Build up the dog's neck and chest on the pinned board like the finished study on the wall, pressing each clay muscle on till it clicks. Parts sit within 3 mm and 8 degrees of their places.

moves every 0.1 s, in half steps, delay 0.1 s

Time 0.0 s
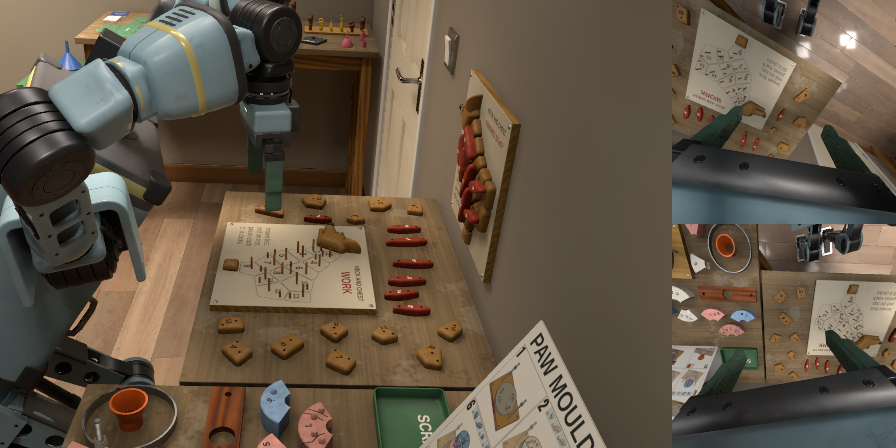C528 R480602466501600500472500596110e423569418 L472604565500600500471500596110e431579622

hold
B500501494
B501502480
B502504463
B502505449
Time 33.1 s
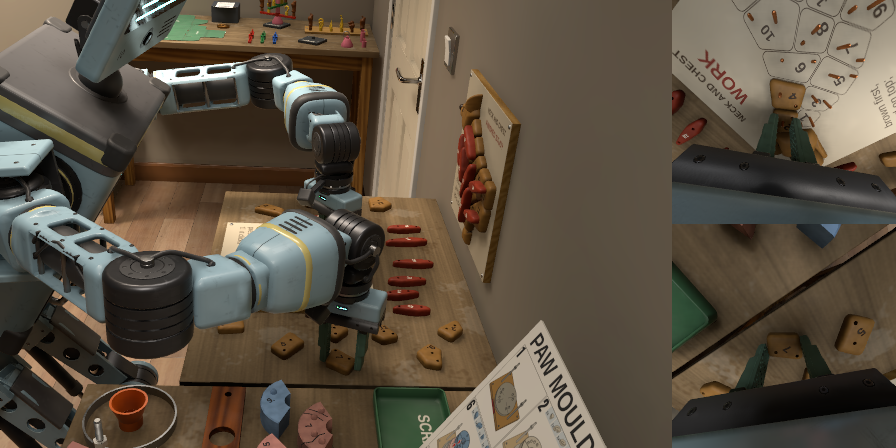C528 R511671459500600499405500531044e452610409 L505663535500600501432500574018e472604603

L497530499
L497540499
L497544499
L497546499
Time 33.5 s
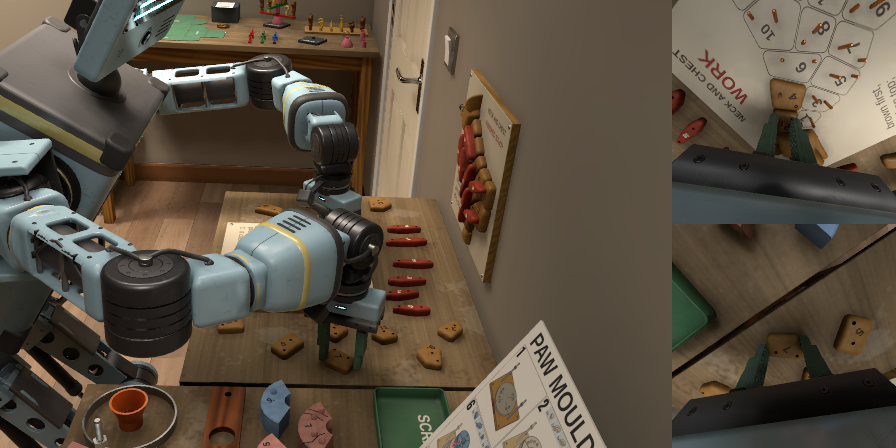C528 R510670459500600499405500531044e452610409 L506664535502600500432501574018e472604604

L497534499
L497512499499500503500e499496503
L497492499
L497476499
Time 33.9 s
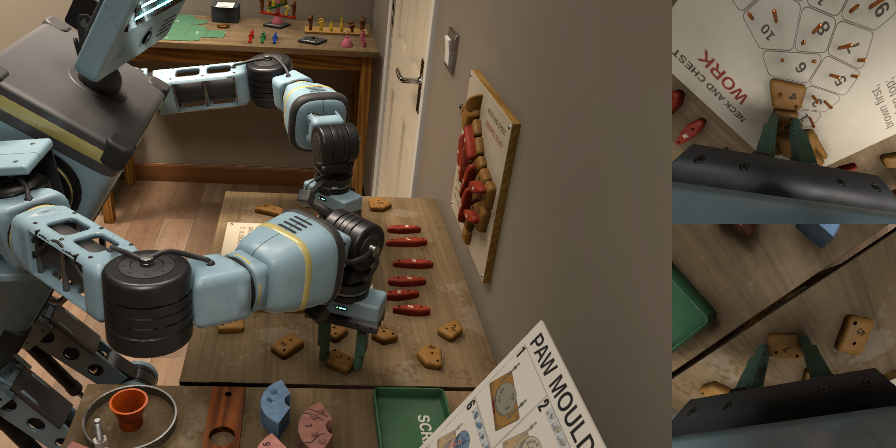C528 R511671459500600499405500531044e452610409 L505663535501600501432500574018e472604603

L500472500
L500484500
hold
hold
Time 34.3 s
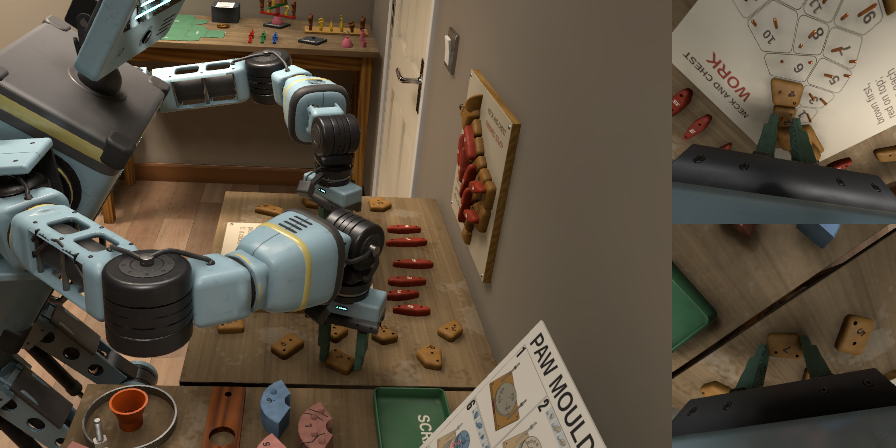C528 R511671459500600499405500531044e452610409 L505659534500600500432500574018e471601604

hold
R500482500 L491500515500500500540
R501460502 L479500534500498500540
R494440511499504498500 L463498563500498500540
R485434528498508501500 L448496586500498500535
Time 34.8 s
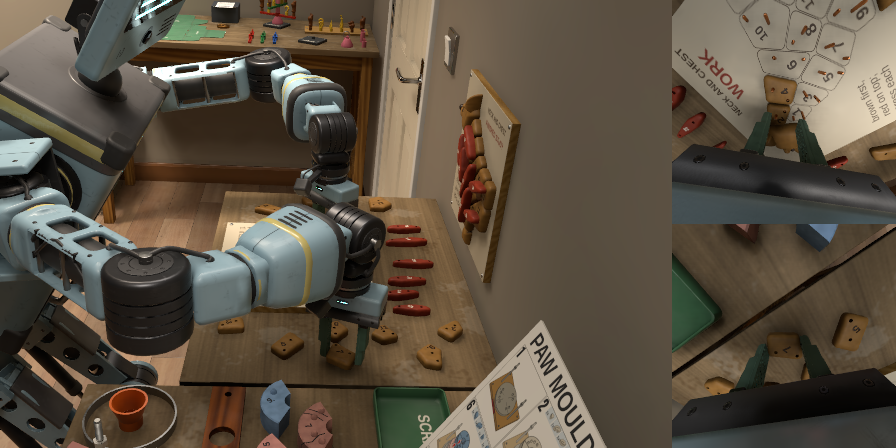C528 R511666459500600499405500531044e452608409 L503659538501600500432500573042e470601608

R471450561498510501500 L437494601500496500500e462490608
R456474593500512500500 L433496607501496502500e451486608
R445492611500514500500e532482541 L432498609501496502500
R441500616501516502500e538484551 L433496607501496502500
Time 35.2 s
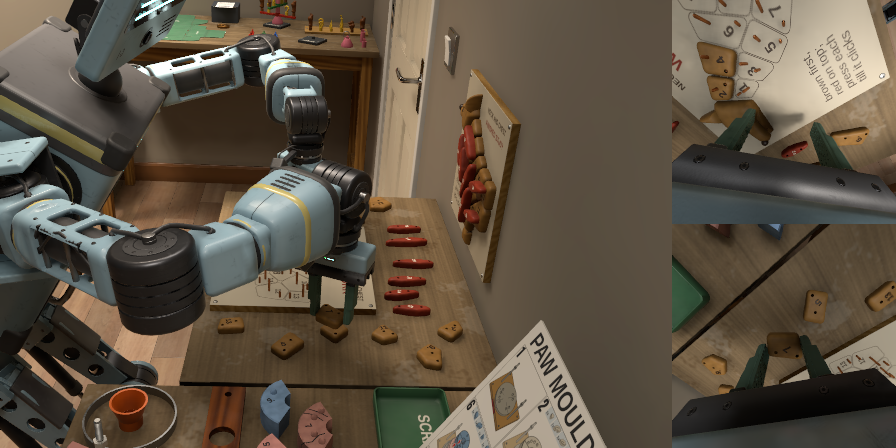C528 R505656472501600499407501538044e455604413 L490659559501600500430501572077e462599631

R440502619501516502500e541488559 L441496595501496502500
R440506619501514502500e544490571 L450500579
R442504618502514499500e542488578 L466498555501498502500
R443504614502516499500e539488586 L479498532
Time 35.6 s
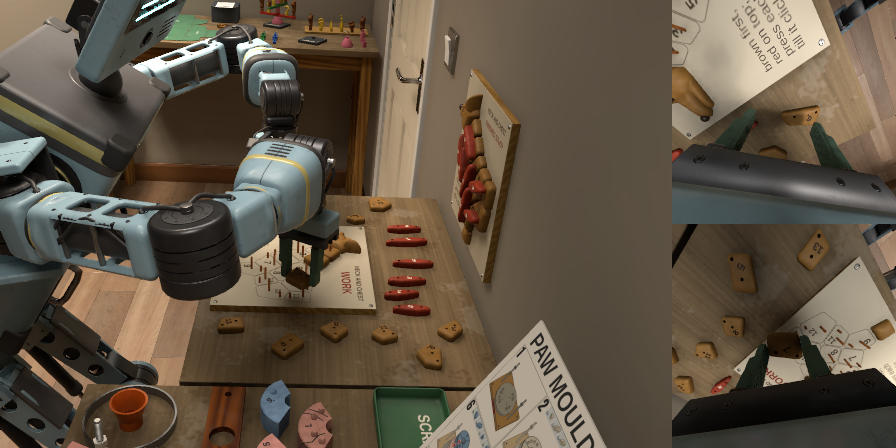C528 R492656498500600499412501548044e464601426 L477658579501600500428500570077e448600651

R449504603500514500500e533486586 L491500515
R455502587501512502500
R469500562503508501500
R483502537502504499500
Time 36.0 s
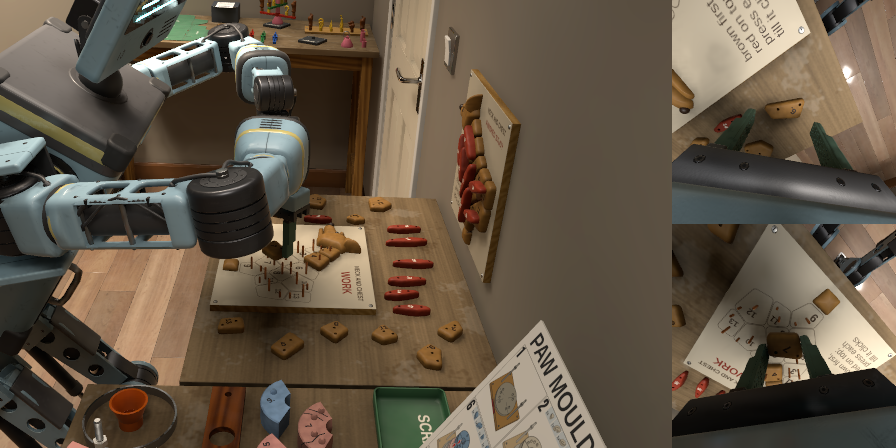C528 R480657521501600499418501557044e471598444 L474658584500600500428500569077e444600655

R493506516500502500500
R499508503
R502506499
R500504500
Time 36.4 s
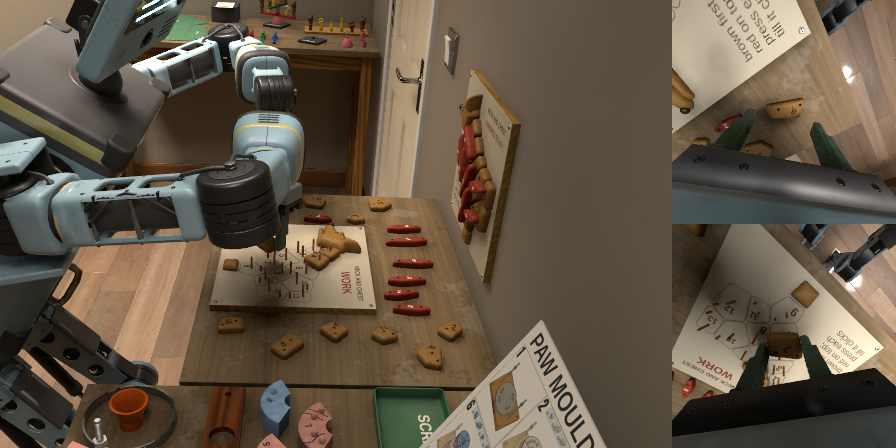C528 R478658526501600499419501559044e473598449 L474658584500600500428500569077e444600654

hold
hold
hold
R500504500 L500512500
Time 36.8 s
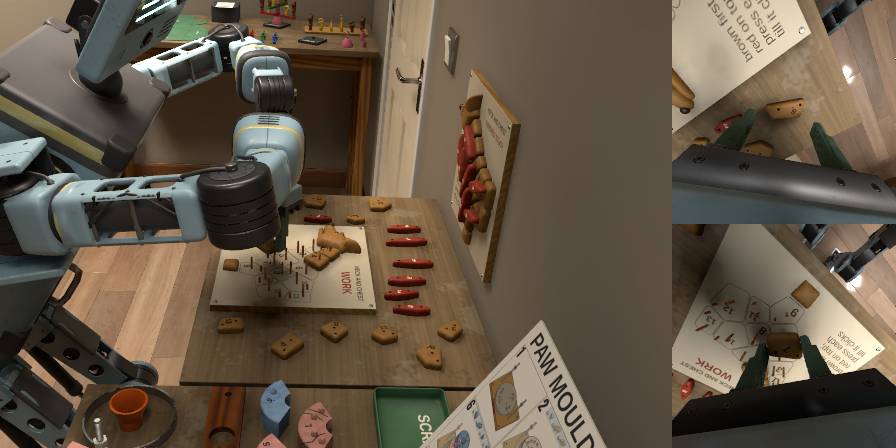C528 R478658526501600499419501559044e473599449 L474658584500600500428500569077e444600654

R501508502 L502526499
R501512502 L502540499
R500512500 L501546502
R500512500 L498540501
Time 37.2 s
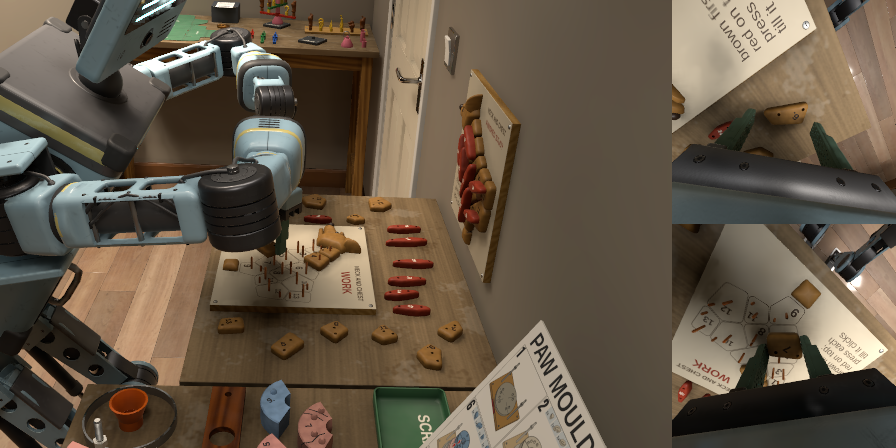C528 R478660526500600499419501559044e473600449 L475665584500600500428500569077e445603654

R500510500 L500526500
R500506500 L500512500
L500504500
hold
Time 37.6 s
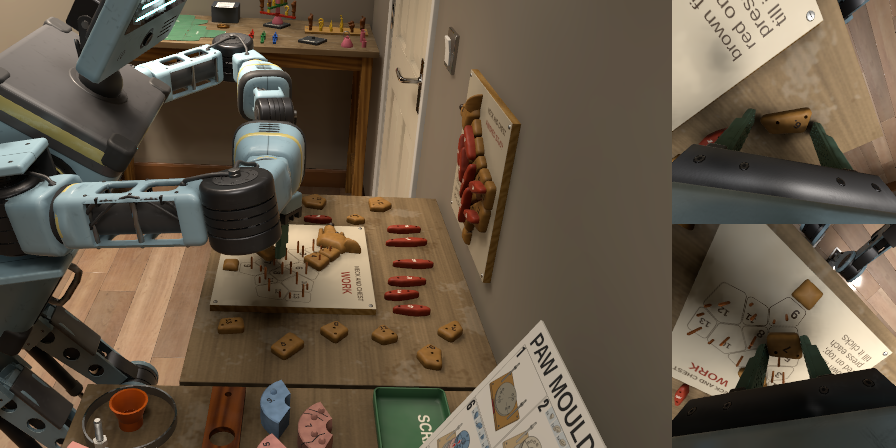C528 R478662526501600499419501559044e473601449 L475669584500600500428500569077e446606654

hold
R500510500 L500500500500500500460
R500518500 L500500500500500500460
R500522500 L500500500500500500460
R500522500 L500500500500500500460
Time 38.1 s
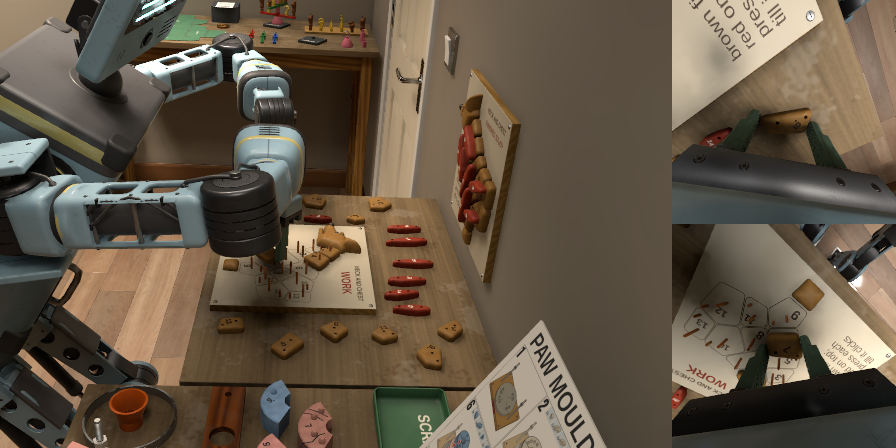C528 R478664526500600499419501559044e473602449 L475670584500600500428500569063e445606654

R500522500 L500500500500500500490
R500522500 L500500500500500500490
R500530500 L500500500500500500490
R500538500
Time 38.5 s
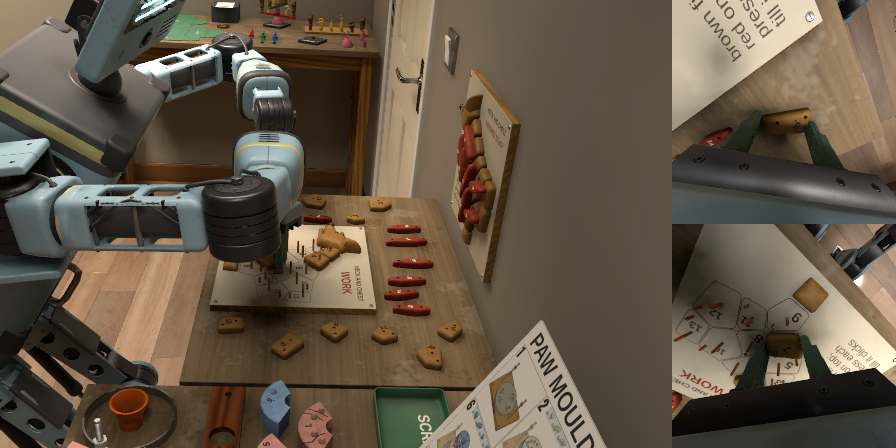C528 R478667526501600500419501559044e474604449 L474669584500600500428500569061e446606654

R500538500
R499532498499500503500
R499512498e500498500
R499496498
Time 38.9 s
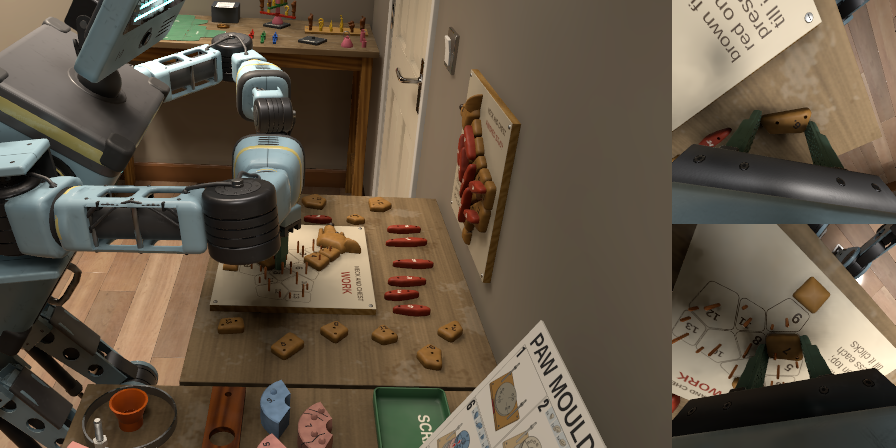C528 R478668526501600500419501559045e474605449 L474669584500600500428500569061e445606654

R499492498
hold
hold
R500500500500500500500
hold
